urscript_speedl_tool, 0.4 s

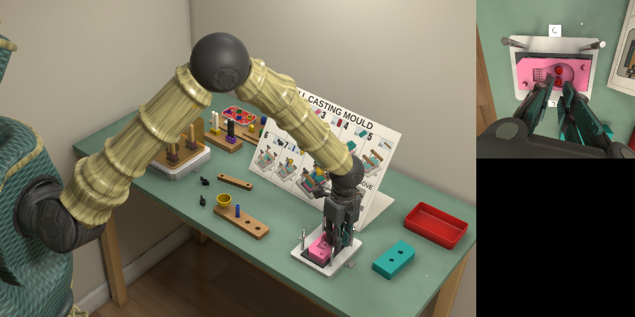R 264 1169 1186, 0 100 0, 83 -1 56, 19. Base. Camera 1230, 0 60 80, 100 0 0

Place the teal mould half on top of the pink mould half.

speedl(in_tool([-0.028, 0.029, -0.116, 0.00, 0.01, 0.47]), a=5)
rq_move(212)
set_base([0.000, 0.000, 0.000])
